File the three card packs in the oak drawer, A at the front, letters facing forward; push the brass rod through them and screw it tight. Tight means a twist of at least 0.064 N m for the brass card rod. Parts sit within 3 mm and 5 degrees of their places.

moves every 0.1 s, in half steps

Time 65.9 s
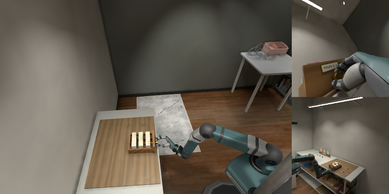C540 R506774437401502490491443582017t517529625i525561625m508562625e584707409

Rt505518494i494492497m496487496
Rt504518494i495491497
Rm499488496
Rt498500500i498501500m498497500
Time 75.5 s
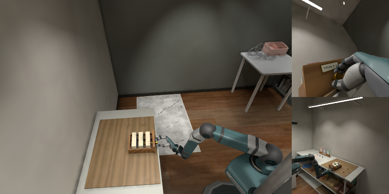C540 R506774437401502490491443582017t515529625i526559626m509562625e584707410

Rt506518494i494493497m496488496
Rt506518494m496488496
Rt505519493i495492496m497488496
Ri496491496m499488496
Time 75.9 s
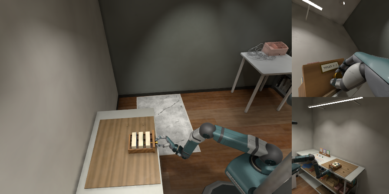C540 R506774437401502490491443582015t522530625i521563625m504558625e584707409

Rt497500499i497501499m498498500
Rt496497500i499503500m496500500
Rt496495500i501504500m496502500
Rt496496500i503502500m498503500
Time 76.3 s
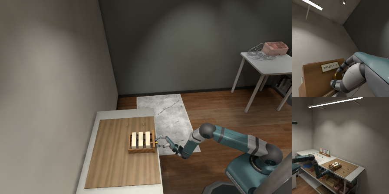C540 R506774437401502490491443582021t519526625i520567625m500559625e584707409

Rt493498500i507500500m503506500
Rt489501500i510496500m507507500
Rt488503500i510494500m510507500
Rt491505500i505493500m508503500
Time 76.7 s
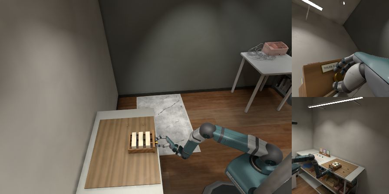C540 R506773437401502490491443582022t510528625i531562625m508567625e584707409

Rt497509499i499492499m504496499
Rt502515496i494490497m500490497
Rt505519496i493489497m499488497
Rt508515497i495493498m498488496
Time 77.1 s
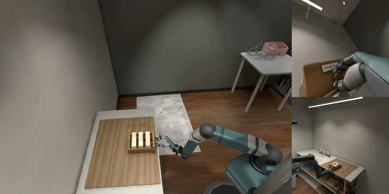C540 R506774436401502490491443582015t510530625i528557625m512564625e584707409

Rt509515496m497488496
Ri495494497
Rt507517495m495488496
Rt507518494i494493497m495488496
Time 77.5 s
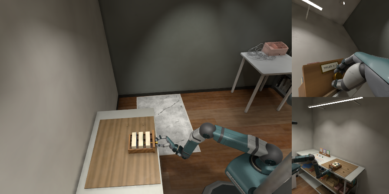C540 R506774437401502490491443582017t516529626i526560625m509562625e584707409

Ri494493497m495488496
Ri494492497m497487496
Rt503519493m498488496
Rm500488496
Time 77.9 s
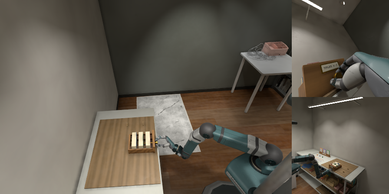C540 R506774437401502490491443582015t522530625i520562626m503558625e584707409

Rt497498499i499502499m497499499
Rt497495500i500505500m496502500
Rt496495500i501505500
Rt494497500i505501500m500504500
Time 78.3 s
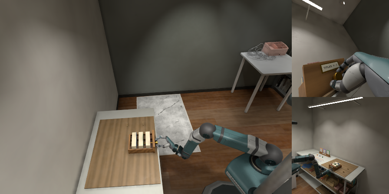C540 R506774437401502490491443582023t519526625i520567626m500559625e584707409

Rt490500500i509497500m505506500
Rt487502500i510494500m509507500
Rt490504500i507493500m509505500
Rt495507499i502493499m506499499
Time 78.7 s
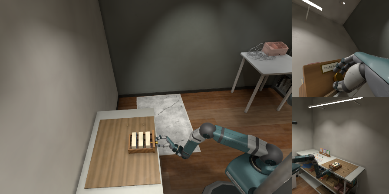C540 R506773436401502490491443582020t510528625i531561626m509567625e584707409

Rt501513498i496491498m502492498
Rt504518496i493489497m499488497
Rt508515497i494493498m498488496
Rt508515496m497488496
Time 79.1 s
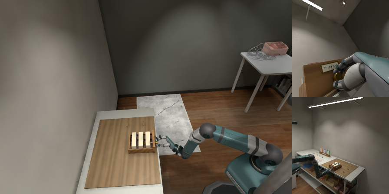C540 R506774437401502490491443582016t511530625i528557625m511563625e584707409

Rt508516496
Rt507517495i495493497m496488496
Rt507517494i494493497m496488496
Rt506518494i494493496m495488496
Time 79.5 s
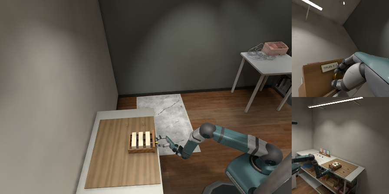C540 R506774437401502490491443582017t517529625i525560626m508561625e584707409

Rt505519493i495492496m496488496
Rt504519493i495491496m497488496
Ri496491497m499488496
Rt497499500i498501500m498498500
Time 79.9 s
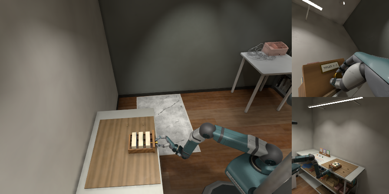C540 R506774437401502490491443582015t523530624i519563625m503557625e584707410

Rt496496500i500504500m497501500
Rt496495500i501505500m497503500
Rt495497500i503502500m499504500
Rt492499500i507499500m503506500
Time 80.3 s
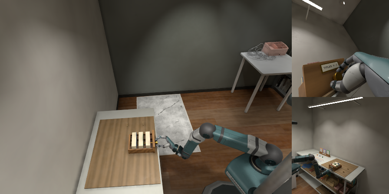C540 R506774437401502490491443582024t517525625i521567625m500560625e584707409

Rt488501500i510495500m508507500
Rt488503500i510493500m510506500
Rt492505499i505493499m507502499
Rt498510498i498492498m503495498
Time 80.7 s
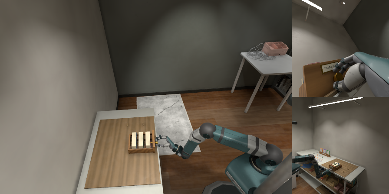C540 R506773436401502490491443582019t509529625i532559625m510566624e584706409

Rt503517496i493490497m500489497
Rt505519496i493490498m499489498
Rt508515497i495493499m497488497
Rt509515496i496494498
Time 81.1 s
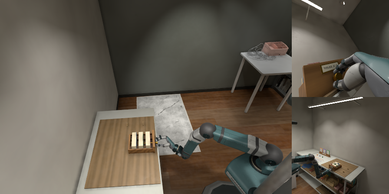C540 R507773437401502490491443582016t511530626i528557626m511563625e584707409

Rt509516495i496494497m496488496
Ri495494497m496488496
Rt506518494i494493497m496488496
Rm496488496
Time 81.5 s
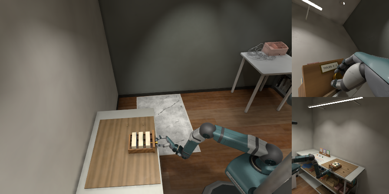C540 R506774437400502490491443582017t518529625i524561626m507560625e584707410

Rt504519493i495492496m497488496
Ri496491496
Rt502519494i497491497m499489496
Rt497498499i499503500m496500500
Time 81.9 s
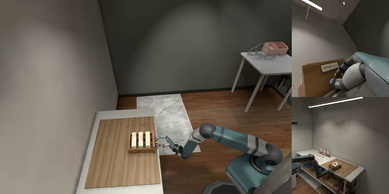C540 R506774437400502490491443582015t523529625i519563625m503556624e584707410

Rt496495500i500505500m496502501
Rt495496500i502504500m497504501
R498500499t493497500i505501500m501505500
Rt489500500i509497500m506507500
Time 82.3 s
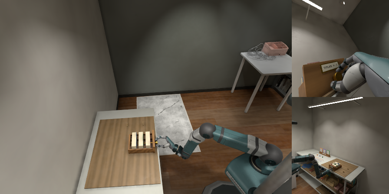C540 R506774437401502490491443582024t515525625i523567625m501562625e584707409

Rt487503500i510494500m510507500
Rt490504500i507493500m508504500
Rt496508499i501493499m505498499
Rt501514497i495490498m501491497
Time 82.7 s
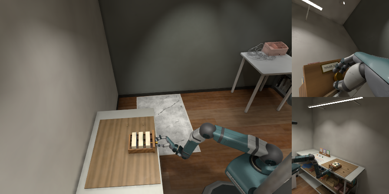C540 R506774436401502490491443582017t510530625i531558625m511566625e584707409

Rt505518496i493489497m499488497
Rt508515497i495493498m498487496
Rt508515496m497488496
Rt508516495i495494497
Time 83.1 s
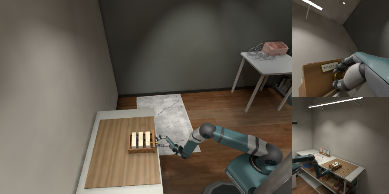C540 R506774437401502490491443582016t513530625i528558625m511563625e584707409

Rt507517495i494494497m495488496
Rt507517494i494493497m495488496
Rt506518494i494493497m495487496
Rt505518494i494492497m497487496
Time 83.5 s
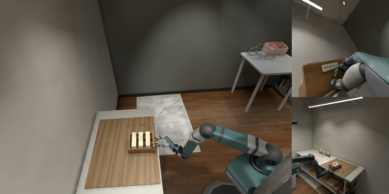C540 R506774437401502490491443582016t519530625i523562626m505560625e584707409

hold
Rt502518494m499488496
Rt497499499i499501499m497498499
Rt496496500i500504500m496501500
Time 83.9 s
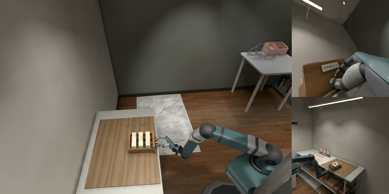C540 R506774437401502490491443582017t522529625i520564625m501558625e584707409

Rt496495500i501504500m497502500
Rt495497500i504502500m500504500
Rt491499500i508498500m505506500
Rt488501500i510495500m509507500
